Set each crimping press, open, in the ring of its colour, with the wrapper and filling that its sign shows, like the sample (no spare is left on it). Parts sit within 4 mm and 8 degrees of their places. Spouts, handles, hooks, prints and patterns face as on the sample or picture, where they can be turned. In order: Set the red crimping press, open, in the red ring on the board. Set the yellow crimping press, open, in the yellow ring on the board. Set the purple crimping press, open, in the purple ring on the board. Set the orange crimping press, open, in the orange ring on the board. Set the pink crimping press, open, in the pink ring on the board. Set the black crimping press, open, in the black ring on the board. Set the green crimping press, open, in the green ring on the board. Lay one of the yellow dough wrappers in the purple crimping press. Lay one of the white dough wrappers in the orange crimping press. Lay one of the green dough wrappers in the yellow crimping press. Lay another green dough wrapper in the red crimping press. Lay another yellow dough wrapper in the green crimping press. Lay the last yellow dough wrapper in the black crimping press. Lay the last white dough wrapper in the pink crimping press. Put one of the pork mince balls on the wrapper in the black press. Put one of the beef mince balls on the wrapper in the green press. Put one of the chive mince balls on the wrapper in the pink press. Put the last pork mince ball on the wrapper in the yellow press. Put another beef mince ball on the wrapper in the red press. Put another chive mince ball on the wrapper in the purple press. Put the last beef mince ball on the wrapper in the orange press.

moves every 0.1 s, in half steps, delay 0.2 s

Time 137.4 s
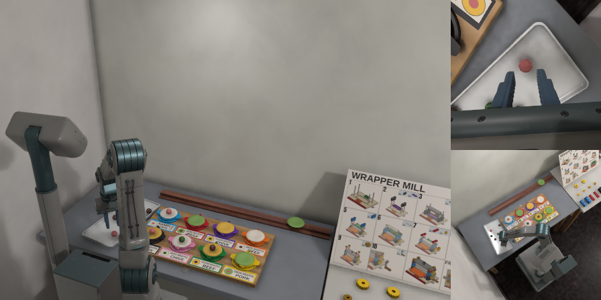C528 R402756563499600500411499455030e439643503

R500512500
R500526500
R500538500
R500542500
R502534500
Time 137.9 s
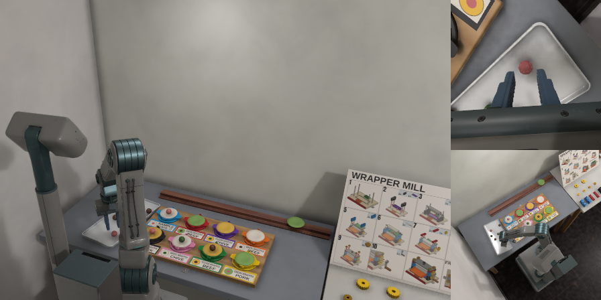C528 R402758563499600500411499455030e439644505

R500522500
R500512500
hold
hold
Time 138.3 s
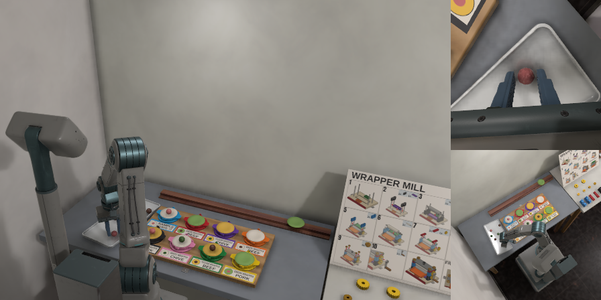C528 R402765563499600500411499455030e438646511

R500498500500500500490
hold
hold
hold
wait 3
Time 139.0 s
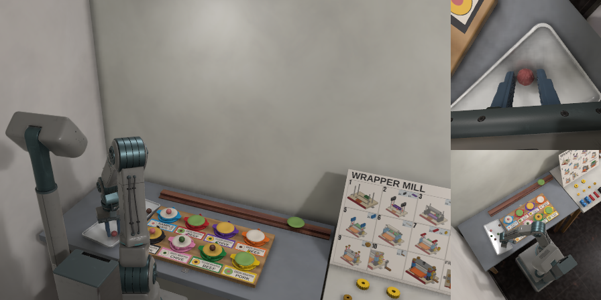C528 R402766563499600500411499455030e438646511

hold
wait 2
R502482500
R506460497
R525436492
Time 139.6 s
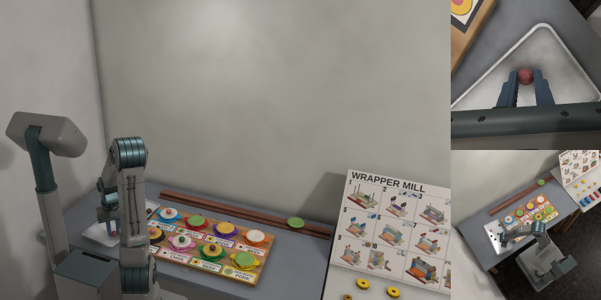C528 R402766563499600500411499455021e438646511

R549426488500502500500
R578444481500504500500
R597470474500506498500
R609488472500506498500
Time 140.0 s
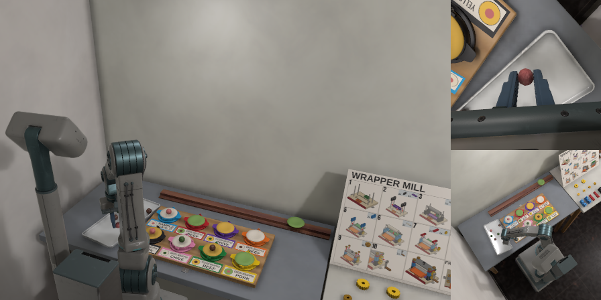C528 R407754562499600500410499456021e440643499

R611496472500506500500
R611500472500508500500
R611500472498508498500
R611500472498508498500
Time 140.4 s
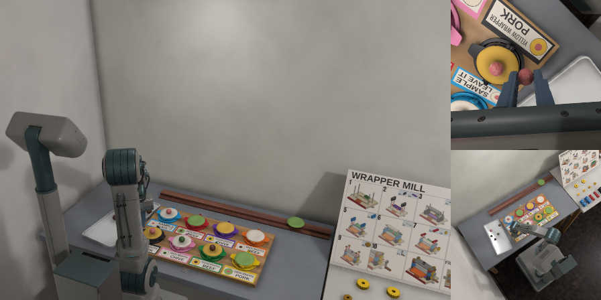C528 R432750556499600501408499460021e441641484

R611502472500508498500
R611500472500508498500
R611500472500506498500
R611500474500506498500
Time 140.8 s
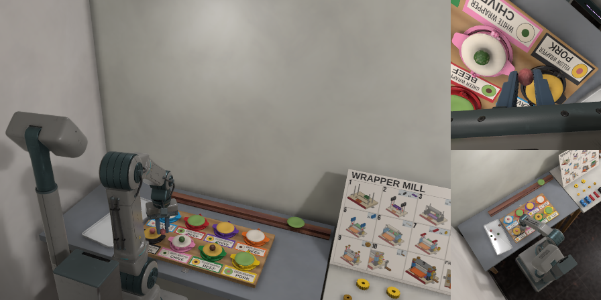C528 R456750549499600501406500466021e441641479

R611502474500508498500
R613502474500508498500
R613500474500508498500
R613500474500508498500
